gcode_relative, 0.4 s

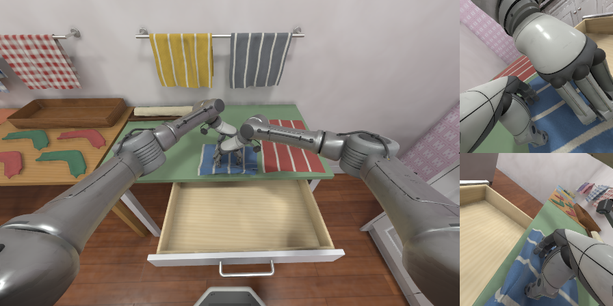R 651 5 824, 0 0 -100, -1 100 0, 65, tips 12 10 134, 25 91 136, 7 92 135, -12 92 131. L 755 2 823, 0 0 -100, -1 100 0, 66, tips 12 -10 134, 25 -92 136, 6 -92 135, -12 -92 131. Base. Head 0 46. Camera 139 -1 1426, 69 0 -72, 0 -100 0

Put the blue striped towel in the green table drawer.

T1 G91 G1 X0.4 Y-0.3 Z-0.5 A0.0 B0.1 C0.6 S65.1
T2 G91 G1 X-0.2 Y0.2 Z-0.7 A0.0 B0.4 C0.5 S66.0
